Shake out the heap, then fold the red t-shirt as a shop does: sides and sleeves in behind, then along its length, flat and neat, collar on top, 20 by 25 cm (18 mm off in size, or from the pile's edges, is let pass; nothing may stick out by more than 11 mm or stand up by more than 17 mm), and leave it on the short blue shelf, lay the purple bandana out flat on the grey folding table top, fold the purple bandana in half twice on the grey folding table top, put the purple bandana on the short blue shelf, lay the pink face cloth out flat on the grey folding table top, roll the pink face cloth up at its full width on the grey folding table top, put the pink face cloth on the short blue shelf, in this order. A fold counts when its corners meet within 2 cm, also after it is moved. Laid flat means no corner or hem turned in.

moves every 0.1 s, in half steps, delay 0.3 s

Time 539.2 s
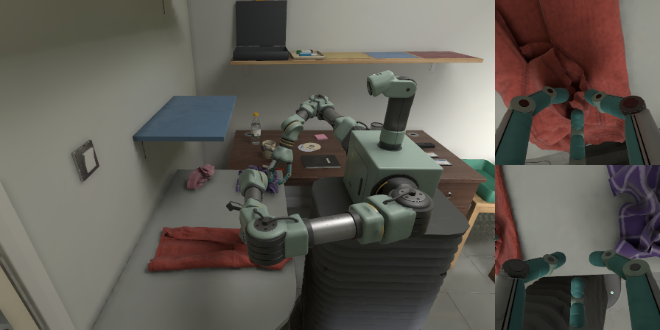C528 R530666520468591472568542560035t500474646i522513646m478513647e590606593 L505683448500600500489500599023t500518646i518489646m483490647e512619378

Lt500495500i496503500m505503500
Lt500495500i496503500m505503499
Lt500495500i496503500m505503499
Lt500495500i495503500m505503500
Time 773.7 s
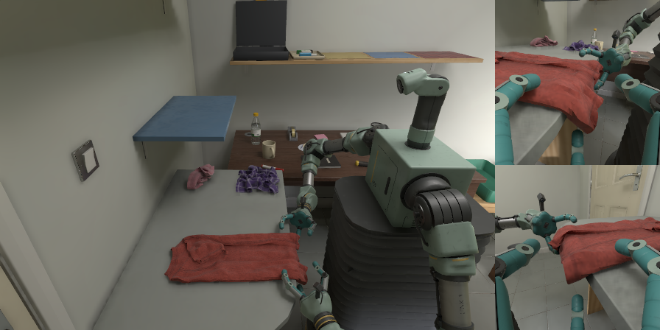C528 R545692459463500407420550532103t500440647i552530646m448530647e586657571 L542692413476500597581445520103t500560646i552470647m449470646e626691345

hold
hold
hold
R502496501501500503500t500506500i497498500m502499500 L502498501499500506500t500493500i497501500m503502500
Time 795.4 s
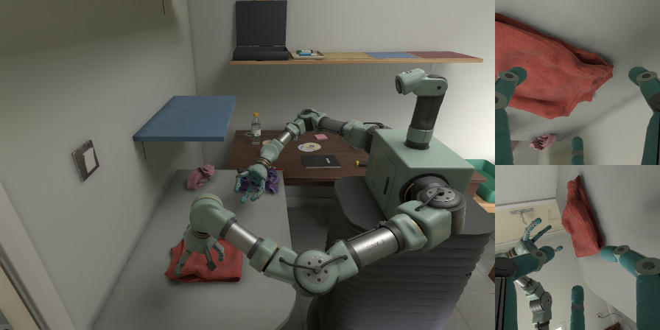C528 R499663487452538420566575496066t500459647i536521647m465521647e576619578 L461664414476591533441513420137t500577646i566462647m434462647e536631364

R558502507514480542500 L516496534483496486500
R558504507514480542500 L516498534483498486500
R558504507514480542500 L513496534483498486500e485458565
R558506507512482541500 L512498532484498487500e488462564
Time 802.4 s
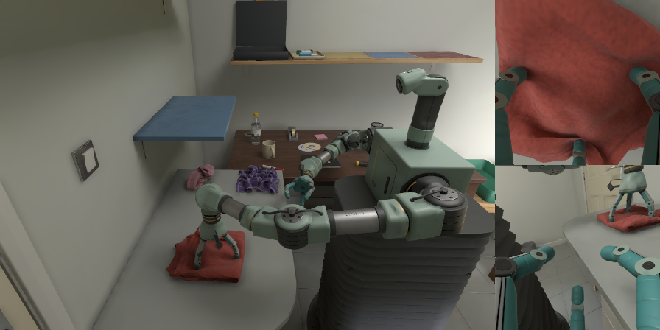C528 R552676493463511408431563535066t500459647i536521647m465521647e631652586 L471688436500600500433500426139t500578646i566462647m430463646e530626397

L527504501500540500500m505497501
L526504503500540500500
L527504501499540497500t500498501
L526506503499540497500
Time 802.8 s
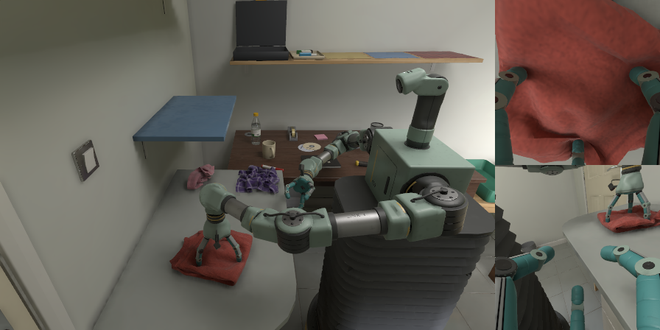C528 R552676494463511408431563535066t500459647i536521647m465521647e631652586 L475688437500600500417500444138t500577646i566462647m432462645e530627394

L526506503499540497500
L526504503499540497500m504498502
L527504501498538499500
L527506501498540499500
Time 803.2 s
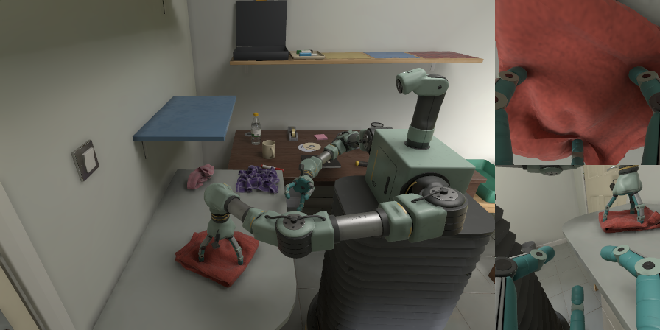C528 R552676493463511408431563535066t500459647i536521647m465521647e631652586 L478688438500600500408500461138t500577646i566462647m433462646e531627390

L527506501498540499500
L527506501496540498500
L525504500496540498500t500498501m505497501
L525504500496540498500
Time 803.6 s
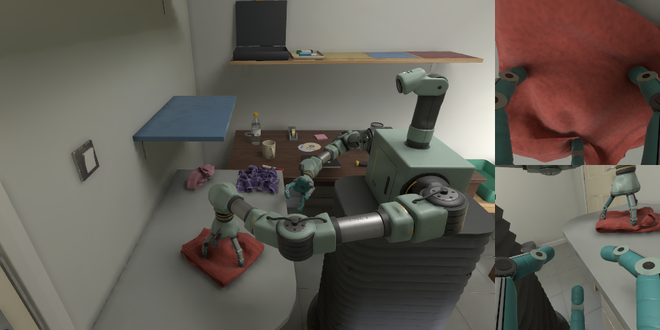C528 R552676494463511408431563535066t500459647i536521647m465521647e631652586 L481688438499600501402499481138t500577647i566462647m433462647e531626387

L527506501498540499500
L527506501498540499500m504497500
L527506501498540499500
L525504500496540498500
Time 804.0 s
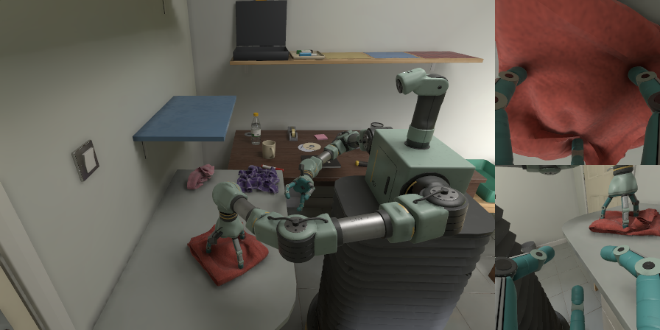C528 R552676494463511408431563535066t500459647i536521647m465521647e631652586 L485688439500600500400500506137t500577647i566462647m434462647e531625385

L525504500496540498500
L524506502498540499500t500498500
L524506502497540501500m502497500
L527504501497542501500
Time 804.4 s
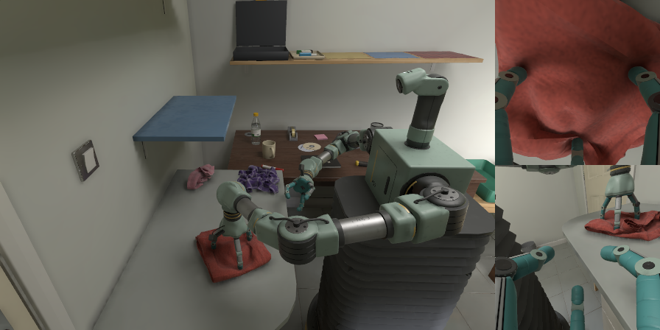C528 R552676493463511408431563535066t500459647i536521647m465521647e631652586 L488688440500600501403500524136t500577647i566462647m435462647e531625383

L527504501497542501500m501496500
L527504501498540499500t500499500
L522506501498534499500m500496500
L519504499498528499500t500500501
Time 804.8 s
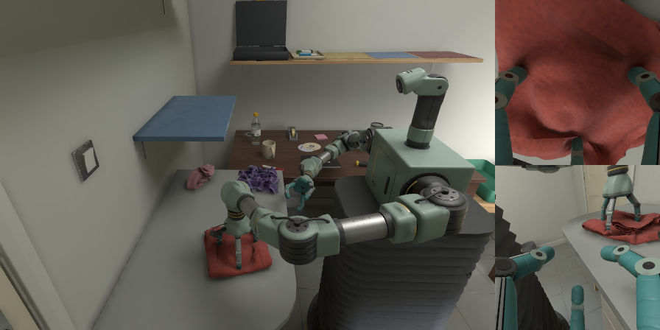C528 R552676493463511408431563535066t500459647i536521647m465521647e631652586 L492688440500600500412500548136t500576647i566462647m435462647e531624382

L513504498497520501500
hold
Lm500498500
Lt500500499
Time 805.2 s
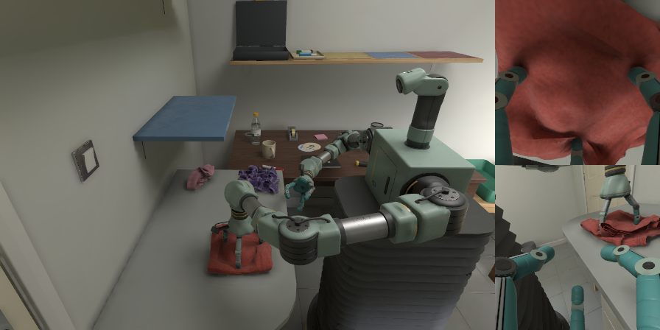C528 R552676494463511408431563535066t500459647i536521647m465521647e631652586 L495688441500600500422500563137t500576647i566462647m434461647e531623381

Lm500498499
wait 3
Lm500498500
hold
Lt500500501
hold
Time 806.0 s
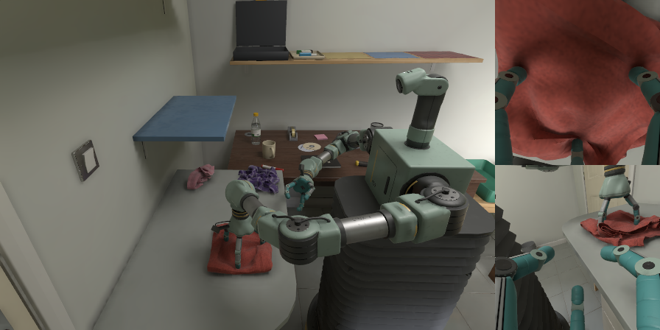C528 R552676493463511408431563535066t500459647i536521647m465521647e631652586 L495688441500600500424500565138t500577647i566462647m434461646e531622381

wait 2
Lm500498501
L506504497498508499500
L511504497498514499500
L515506497498524499500m500498500
L517506498499530502500
L519506499499536502500t500499500
L519504499499538502500
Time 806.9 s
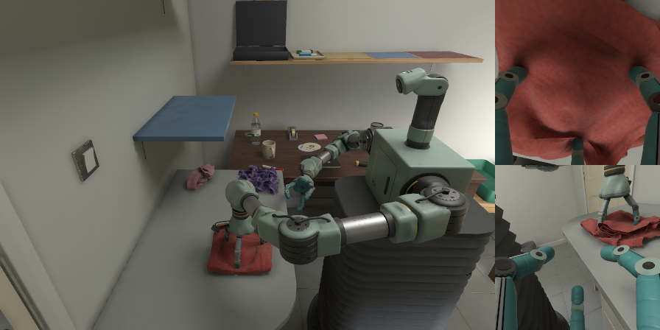C528 R552676494463511408431563535066t500459647i536521647m465521647e631652586 L495688441500600500426500567138t500577647i566462647m433462647e531622381

L519504499497538501500m501496499
L519506499497538501500
L519504499497538501500
L521504500500540500500t500499500
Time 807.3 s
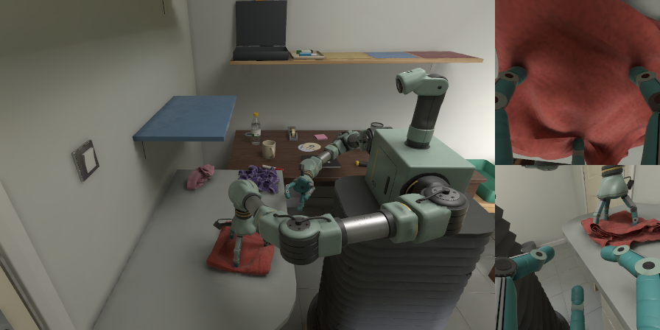C528 R552676494463511408431563535066t500459647i536521647m465521647e631652586 L498688442500600500441500580137t500577647i566462647m433463647e531621380

L522504498500540500500m502496500
L520504497499538502500
L519504499497538501500
L519504499497538501500
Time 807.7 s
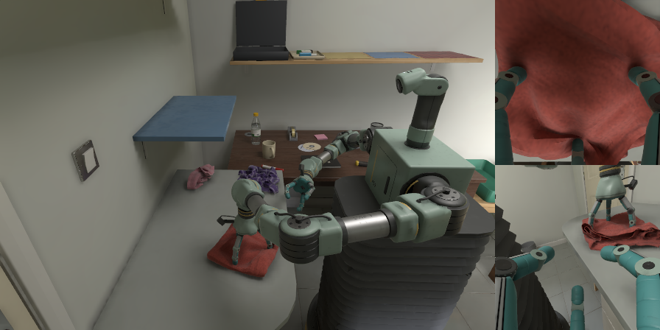C528 R552676494463511408431563535066t500459647i536521647m465521647e631652586 L500688442500600500459500591137t500576647i566462647m433462646e531620379

L519506499499538502500
L520504497499538502500t500501500
L520504497499538502500
L520504497500540500500
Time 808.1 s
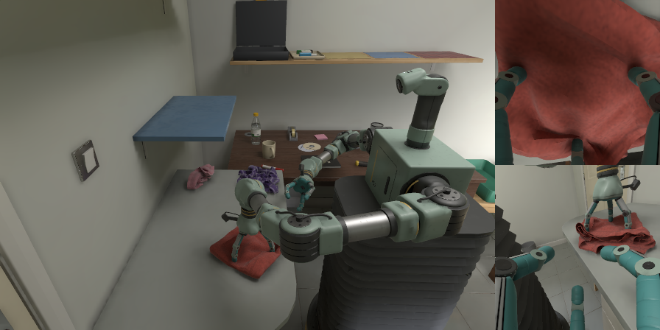C528 R552676494463511408431563535066t500459647i536521647m465521647e631652586 L502688442500600500476500597137t500576647i566462647m434461646e531619379

L519504499500540500500
L517504498500538500500
L517504498499538502500m500498500
L517504498499538502500
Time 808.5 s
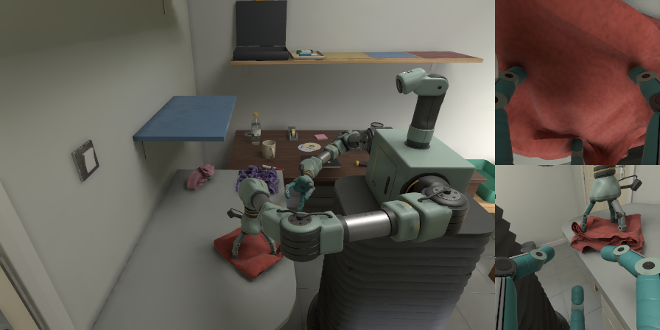C528 R552676494463511408431563535066t500459647i536521647m465521647e631652586 L505688443500600500499500600137t500577647i566462647m434461646e531617378

L520504497499538502500
L520504497499538502500
L520504497499538502500
L517504498499538502500
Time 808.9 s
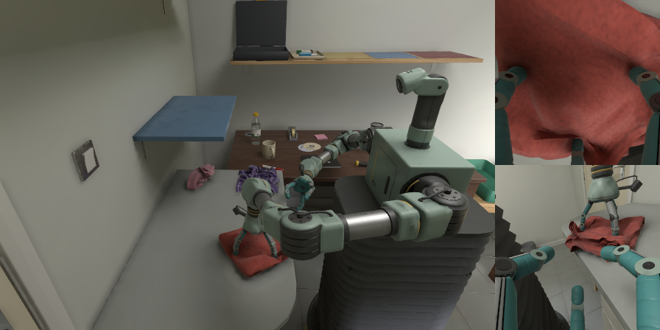C528 R552676494463511408431563535066t500459647i536521647m465521647e631652586 L508688443500600500520500598137t500577647i566462647m434462647e531616378

L517504498500538500500t500499500
L517506498500540500500
L517506498502538501500
L517504498501538503500
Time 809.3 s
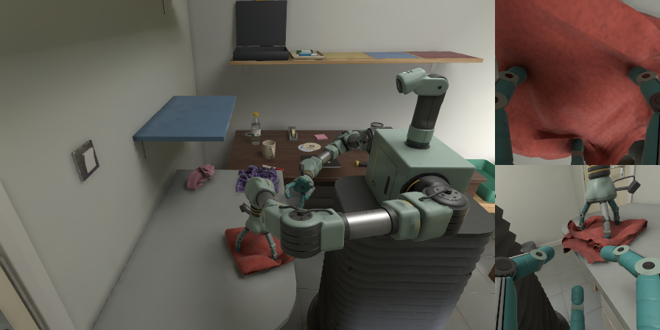C528 R552676494463511408431563535066t500459647i536521647m465521647e631652586 L510688444500600499540501592137t500577647i566462647m434462647e531615378

L518504496501538503500m501497500
L520504497499538502500t500501500
L524504497500532500500
L531504501500526500500
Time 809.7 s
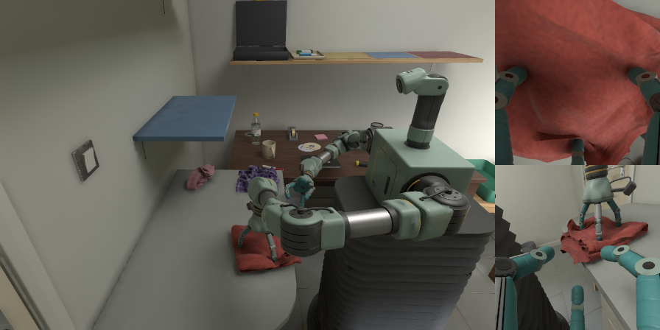C528 R552676494463511408431563535066t500459647i536521647m465521647e631652586 L512688444500600500556500583137t500576647i566462647m433462646e531614378

L534504500m501497500
L534504500
L525504500t500502500
Lm498502500
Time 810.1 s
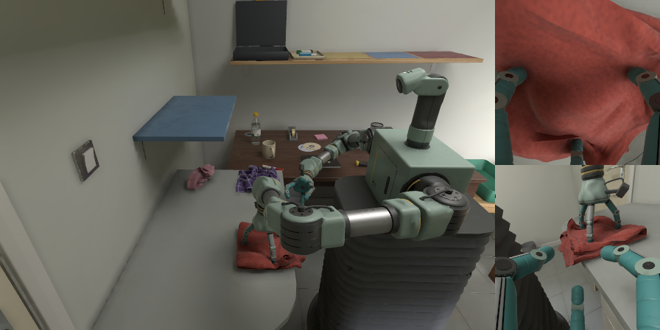C528 R552676494463511408431563535066t500459647i536521647m465521647e631652586 L516688445500600500571500571137t500576647i566462647m434460647e531612378

Lm498503500
Lt500503499m498504500
Lm498505501
Lm498505501
